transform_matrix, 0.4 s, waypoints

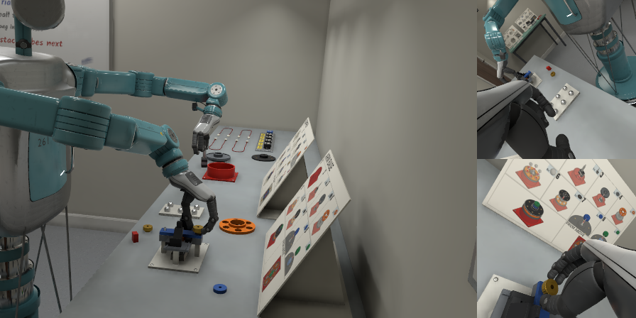R 554 -81 85, 0 -1 -100, 95 -31 0, 25, tips 16 27 124, 24 65 124, 7 68 125. L 469 397 145, 0 0 -100, 18 98 0, 20, tips 17 -22 106, 17 -72 107, 6 -43 74. Base. Camera 733 -1152 533, -8 97 -24, 99 10 7
right matrix: 0.314 0.949 -0.003 0.554 0.949 -0.314 -0.008 -0.081 -0.009 0.000 -1.000 0.085; gripper: 0.025; thumb: 0.016 0.027 0.124; index: 0.024 0.065 0.124; middle: 0.007 0.068 0.125
left matrix: -0.984 0.177 -0.004 0.469 0.177 0.984 -0.002 0.397 0.003 -0.002 -1.000 0.145; gripper: 0.020; thumb: 0.017 -0.022 0.106; index: 0.017 -0.072 0.107; middle: 0.006 -0.043 0.074
base: 0.000 0.000 0.000

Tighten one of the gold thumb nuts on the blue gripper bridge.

right matrix: -0.497 0.868 -0.005 0.554 0.868 0.497 -0.006 -0.082 -0.002 -0.007 -1.000 0.084; thumb: 0.015 0.026 0.124; index: 0.025 0.065 0.125; middle: 0.007 0.069 0.126
left matrix: -0.984 0.177 -0.003 0.469 0.177 0.984 -0.001 0.397 0.003 -0.001 -1.000 0.146; index: 0.016 -0.072 0.107
